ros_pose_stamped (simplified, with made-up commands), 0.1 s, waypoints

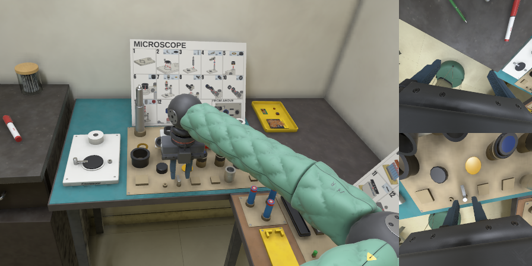R 781 -340 47, 0 0 -100, 24 -97 0, 30. L 671 237 255, 0 0 -100, 50 -87 0, 110. Camera 117 -381 680, 81 0 -59, 7 -99 10
right_pose: {position: {x: 0.7809, y: -0.3403, z: 0.0465}, orientation: {x: -0.993, y: -0.119, z: 0.001, w: 0.002}}
right_gripper: {position: 0.0298}
left_pose: {position: {x: 0.6711, y: 0.2372, z: 0.2548}, orientation: {x: 0.966, y: 0.257, z: 0.001, w: 0.001}}
left_gripper: {position: 0.1100}

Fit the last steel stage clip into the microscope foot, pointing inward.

right_pose: {position: {x: 0.7808, y: -0.3400, z: 0.0437}, orientation: {x: -0.993, y: -0.117, z: -0.002, w: 0.001}}
left_pose: {position: {x: 0.6713, y: 0.2366, z: 0.2548}, orientation: {x: 0.967, y: 0.253, z: 0.001, w: 0.001}}
